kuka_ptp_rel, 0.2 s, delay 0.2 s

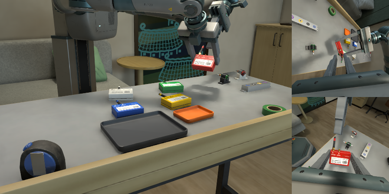R joints 92 42 -96 62 131 -72 107, 756 -259 909, 6 64 -77, 100 -9 0, 79. L joints 80 -1 -59 46 101 -76 -154, 744 -186 962, -10 -75 -65, -22 -62 75, 28. Torso joints 607. Camera 992 -1201 1095, -43 84 -34, 89 46 0

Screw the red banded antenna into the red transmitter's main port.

R: PTP_REL {A1 0.91, A2 3.62, A3 -0.60, A4 3.04, A5 -2.61, A6 -3.48, A7 -6.91}
R: GRIP(65.6)
L: PTP_REL {A1 0.79, A2 -1.23, A3 0.31, A4 -3.40, A5 0.25, A6 -0.51, A7 0.48}
